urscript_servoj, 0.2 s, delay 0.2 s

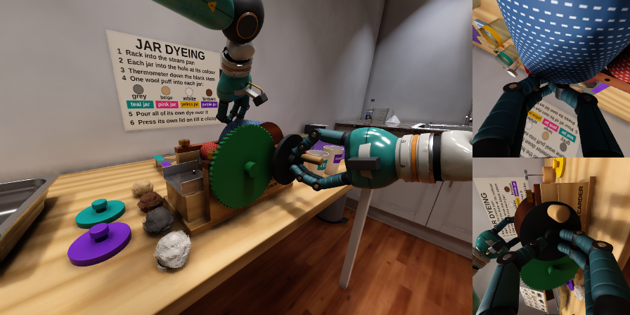R joints 24 46 -22 121 -141 34 13, 523 -127 981, 76 60 -25, -20 -14 -97, 16, tips 0 -14 145, 12 21 146, -12 18 146. L joints 110 27 -95 67 -111 65 -150, 676 13 1043, 66 9 -74, -58 69 -43, 0, tips 0 4 145, 12 -7 147, -12 -4 147. Torso joints 482. Base. Head 0 17. Camera 201 0 1083, 96 0 -30, 0 -100 0
servoj([0.4146, 0.8019, -0.3803, 2.1042, -2.4693, 0.5853, 0.2329]) # right
rq_move(222) # right
set_thumb([0.000, -0.014, 0.145]) # right
set_index([0.012, 0.021, 0.146]) # right
set_middle([-0.012, 0.018, 0.146]) # right
servoj([1.9264, 0.4714, -1.6560, 1.1673, -1.9392, 1.1384, -2.6120]) # left
rq_move(255) # left
set_thumb([0.000, 0.004, 0.145]) # left
set_index([0.012, -0.007, 0.147]) # left
set_middle([-0.012, -0.004, 0.147]) # left
set_torso([0.482])
set_base([0.000, 0.000, 0.0000])
set_head([-0.0012, 0.3004])

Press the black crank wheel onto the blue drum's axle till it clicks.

servoj([0.4609, 0.7620, -0.4013, 2.0592, -2.4873, 0.5952, 0.2245]) # right
rq_move(253) # right
set_thumb([0.000, 0.009, 0.134]) # right
set_index([0.012, 0.003, 0.140]) # right
set_middle([-0.012, 0.002, 0.140]) # right
servoj([1.9267, 0.4651, -1.6579, 1.1889, -1.9425, 1.1417, -2.5943]) # left
set_thumb([0.000, 0.003, 0.144]) # left
set_index([0.012, -0.005, 0.146]) # left
set_middle([-0.012, 0.001, 0.146]) # left
set_base([0.000, 0.000, -0.0004])
